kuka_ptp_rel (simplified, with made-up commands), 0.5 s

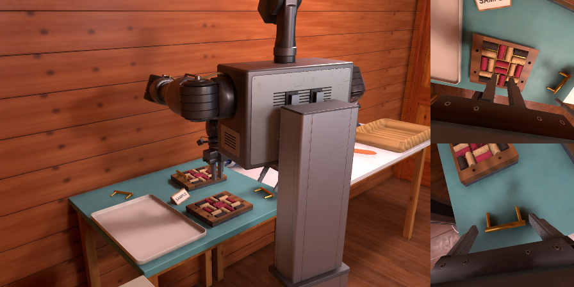R joints 62 46 -102 87 -37 12 34, 464 -232 46, -4 57 -82, 100 6 0, 110. L joints 87 4 -112 102 -69 -8 22, 430 40 153, 0 0 -100, 25 -97 0, 24. Torso joints 915. Base. Camera -851 641 766, 86 -40 -32, -43 -90 -1

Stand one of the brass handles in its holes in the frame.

R: PTP_REL {A1 -2.24, A2 -2.21, A3 -0.27, A4 -4.53, A5 1.52, A6 1.13, A7 -1.96}
L: PTP_REL {A1 0.00, A2 0.00, A3 0.00, A4 0.05, A5 -0.01, A6 -0.03, A7 0.04}
